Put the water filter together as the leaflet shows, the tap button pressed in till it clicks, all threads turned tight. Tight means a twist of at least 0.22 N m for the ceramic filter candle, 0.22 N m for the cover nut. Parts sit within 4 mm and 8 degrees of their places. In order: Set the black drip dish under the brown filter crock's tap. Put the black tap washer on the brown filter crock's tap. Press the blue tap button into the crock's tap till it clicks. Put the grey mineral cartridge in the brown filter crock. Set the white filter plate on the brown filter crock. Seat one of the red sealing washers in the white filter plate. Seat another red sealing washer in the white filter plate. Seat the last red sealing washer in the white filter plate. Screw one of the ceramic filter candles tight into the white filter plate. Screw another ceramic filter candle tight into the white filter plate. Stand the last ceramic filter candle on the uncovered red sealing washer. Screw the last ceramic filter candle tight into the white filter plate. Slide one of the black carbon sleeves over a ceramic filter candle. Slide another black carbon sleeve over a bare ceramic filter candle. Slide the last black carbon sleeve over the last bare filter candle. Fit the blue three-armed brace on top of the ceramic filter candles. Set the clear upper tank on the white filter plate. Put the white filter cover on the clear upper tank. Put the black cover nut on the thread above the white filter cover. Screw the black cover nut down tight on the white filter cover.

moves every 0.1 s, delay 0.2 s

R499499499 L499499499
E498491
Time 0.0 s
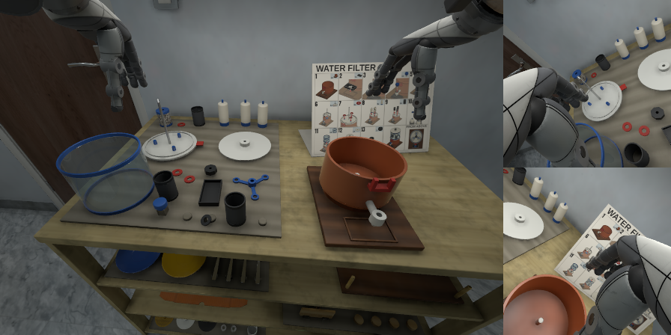C539 R569541354500600500482500598104t509490633i525612635m507613635r489613631e639533292 L444534349500600500518500402104t509510633i525388635m506387635r489387631e373511283 E490538

E493471
E487451
E486446
E490460
hold
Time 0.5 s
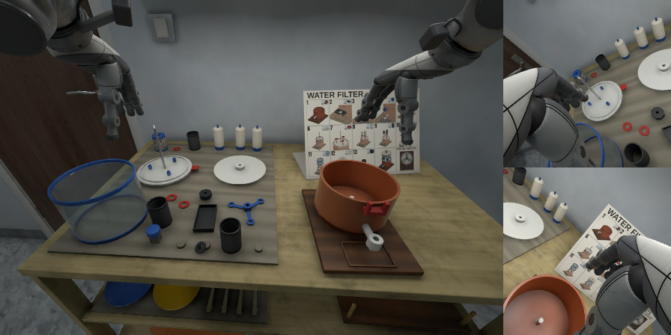C531 R565544356500600500479500598104t509490633i525612635m507613635r489613631e637535296 L440537346500600500521500402104t509510633i525388635m506387635r489387631e371514278 E488531

hold
hold
hold
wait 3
R500496498 L499497498
R500492498e499494502 L499493498e500495501
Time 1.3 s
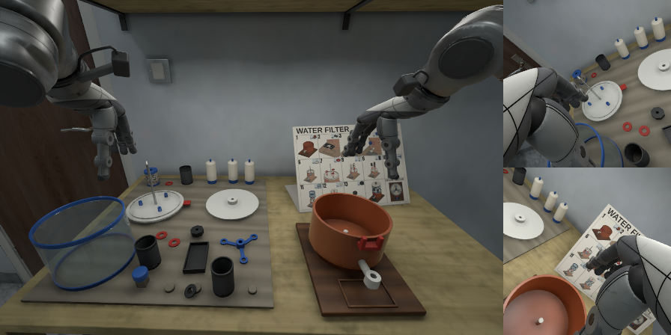C525 R562546357500600500476500597104t509490633i525612635m507613635r489613631e635538299 L437539344500600500524500403104t509510633i525388635m506387635r489387631e370517274 E487525

R499488499e499489501 L500488498e500489501
R499484499e499485502 L500484498e500485501
R499479498e499483503 L499480499e500482501
R499475498e498480504 L499476499e501479502
R499474499e498479504 L499474499e501478502
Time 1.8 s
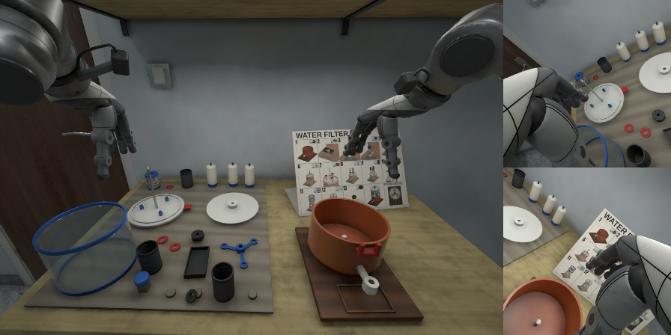C525 R562545357500600500476500597104t509490633i525612635m507613635r489613631e635539299 L437539344500600500524500403104t509510633i525388635m506387635r489387631e370517274 E487525

R500475499e498479503 L499475499e501479501
R500478499e499481502 L499478498e501481501
R499480498e499482502 L499481498e500482501
R499480498e499481502 L499481499e500482501
R499479499e499481502 L499479499e501481501
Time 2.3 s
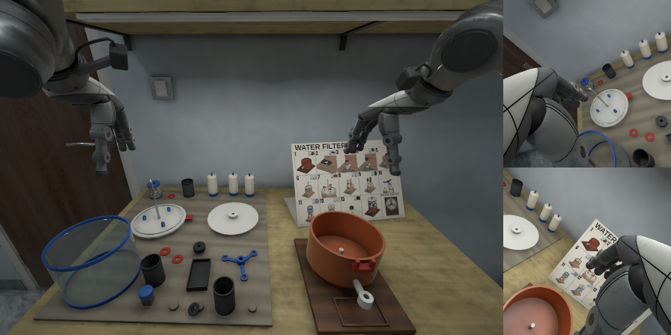C525 R562544357500600500476500597104t509490633i525612635m507613635r489613631e634538299 L437537344500600500524500403104t509510633i525388635m506387635r489387631e370517274 E487525

R499481499e499482502 L500481498e500482501
R499480498e499482502 L500481498e500482502
R500478498e499481503 L499478499e500481502
R499477499e499480503 L499477499e500480501
R499478499e499480502 L499479498e500480501
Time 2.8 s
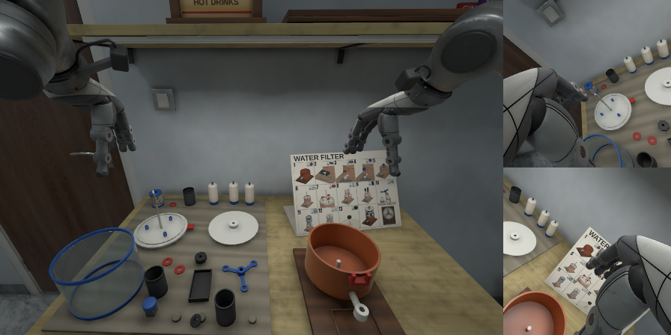C525 R562544356500600500476500597104t509490633i525612635m507613635r489613631e634539299 L437538344500600500524500403104t509510633i525388635m506387635r489387631e370517274 E487525

R499478498e499480502 L499479498e500480501
R499478498e499480502 L499478498e500480501
R499478498e499480502 L499478499e500480501
R500478499e499480502 L499479499e500480501
R500479499e499481502 L499480498e500481501
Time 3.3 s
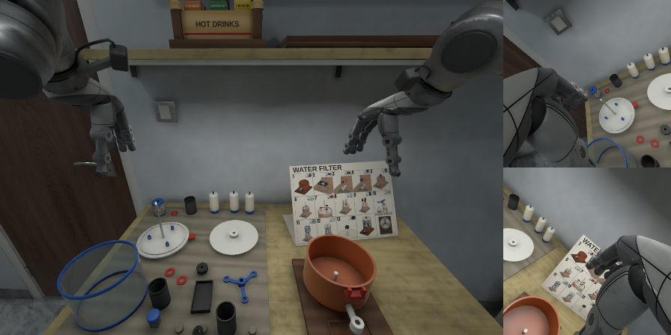C525 R562544356500600500476500597104t509490633i525612635m507613635r489613631e634539299 L437538343500600500524500403104t509510633i525388635m506387635r489387631e370517274 E487525

R499478498e499481503 L500478498e501481501
R499479498e499482503 L500479498e501482502
R499480498e499482502 L499480498e500482502
R499480499e499481502 L499481499e500481501
R499479499e499481502 L499480499e500481501
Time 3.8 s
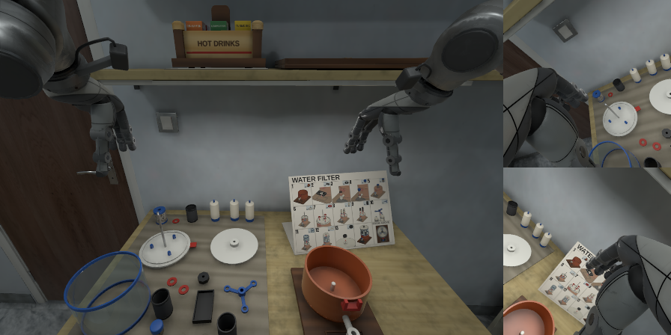C525 R562544356500600500476500597104t509490633i525612635m507613635r489613631e634538299 L437538343500600500524500403104t509510633i525388635m506387635r489387631e370517274 E487525

R499480498e499482502 L499480498e500482501
R499483498e500483501 L499483498e499484501
R500488498e501486500 L499488498e499487501
R500492498e500492501 L499493498e499492501
Re499499503
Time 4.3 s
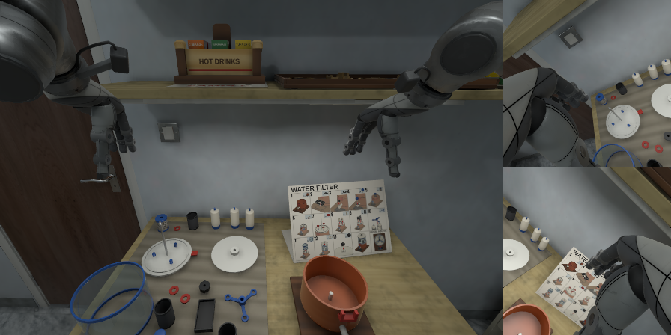C525 R562545357500600500476500597104t509490633i525612635m507613635r489613631e635538299 L437539344500600500524500403104t509510633i525388635m506387635r489387631e370517274 E487525

hold
R499499499
hold
hold
E501505
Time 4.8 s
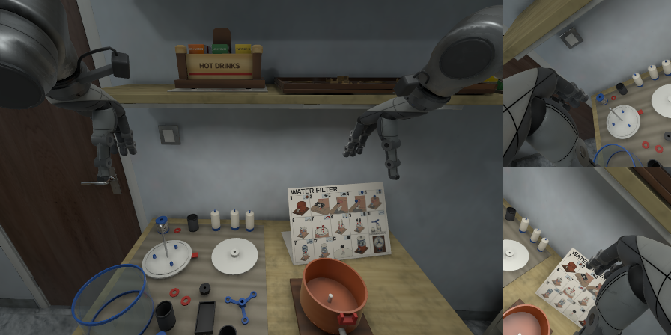C525 R562546357500600500476500597104t509490633i525612635m507613635r489613631e635538298 L437540343500600500524500403104t509510633i525388635m506387635r489387631e370517273 E487525

E506525
E514555
L499499499 E521584
E525599
E523592
E517566
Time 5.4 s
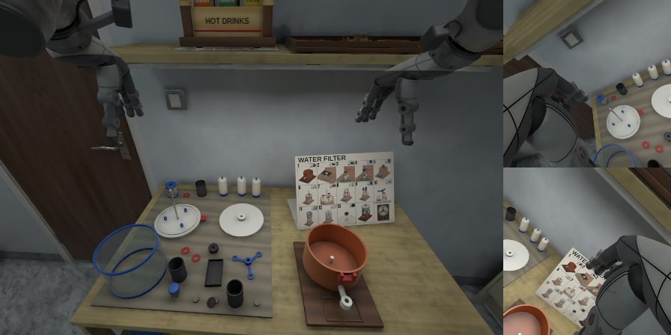C536 R568542355500600500481500598104t509490633i525612635m507613635r489613631e638534293 L443535348500600500519500402104t509510633i525388635m506387635r489387631e372512281 E489536

hold
hold
hold
hold
hold
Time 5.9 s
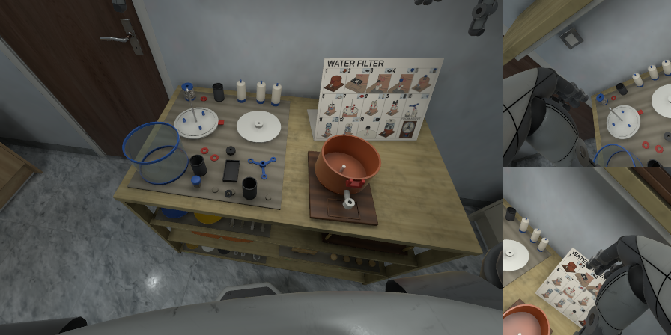C555 R579535352500600500490500599104t509490633i525612635m507613635r489613631e643527285 L453528356500600500510500401104t509510633i525388635m506387635r489387631e377505296 E494555

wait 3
Rr499486501
Rr499458493
Ri501500500r500435464
Rr501449445
Rr502474454
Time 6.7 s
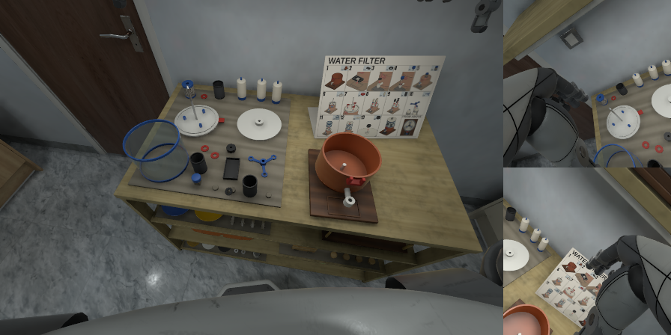C556 R579535352500600500490500599104t509490633i525612635m507613635r488583629e643527285 L453528356500600500510500401104t509510633i525388635m506387635r489387631e377505296 E494555

hold
Rr501499493
Rr500501495
R496502497r500501496
R491507496
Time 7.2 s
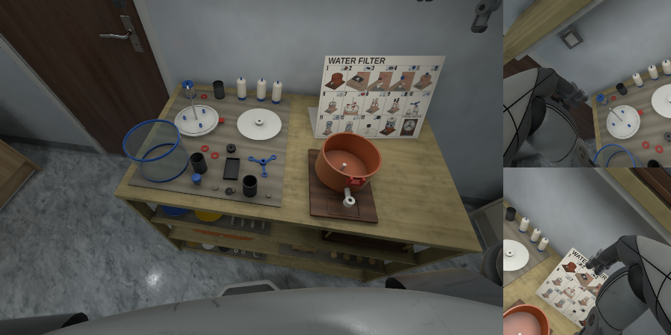C556 R579535352500600500490500599104t509490633i526612635m507613635r490543575e643527285 L453528356500600500510500401104t509510633i525388635m506387635r489387631e377505296 E494555

R483515494500501500500r500500499
R475524491
R466533489500502500500
R461539488500502500500
R458541489500502500500
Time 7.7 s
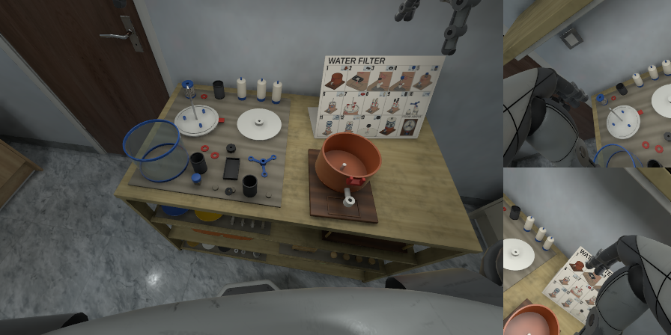C556 R570544349500600500491500600104t509490633i526612635m507613635r489543572e643529287 L453528356500600500510500401104t509510633i525388635m506387635r489387631e377505296 E494555

R458541490500502500500
R458541491
R458542492500502500500
R458542494e468519539
R458542496500502501500e467515535
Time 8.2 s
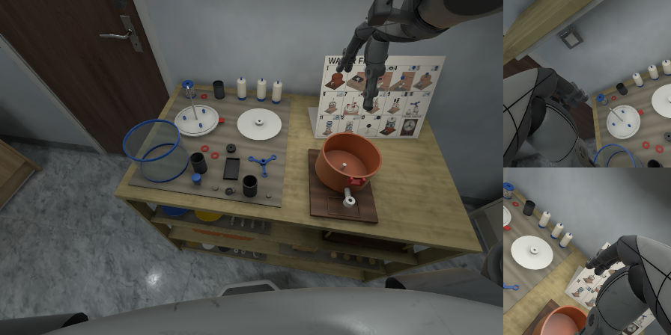C556 R548567344501600500495500600104t509490633i526612635m507613635r489543572e634539305 L453528356500600500510500401104t509510633i525388635m506387635r489387631e378505296 E494555

R458543498e464516532
R459543501501502500500e461516532
R460542504501502500500e460522529
R460542506500502500500
R460543508500502500500e459527521
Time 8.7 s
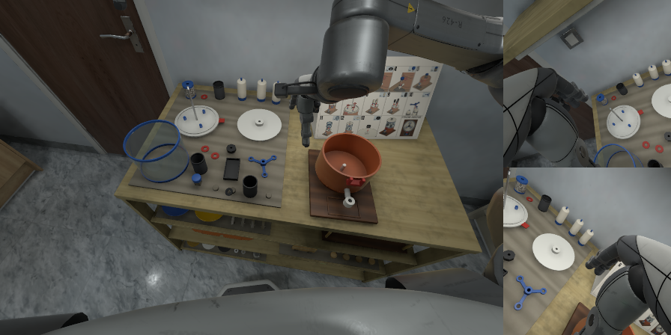C556 R525592344501600500499500600104t509490633i526612635m507613635r489543572e614548325 L453529356500600500510500401104t509510633i525388635m506387635r489387631e378506296 E494555

R461542510501502501500e461518517
R462542512501502501500e462521513
R462542514
R462542516500502501500
R463543517
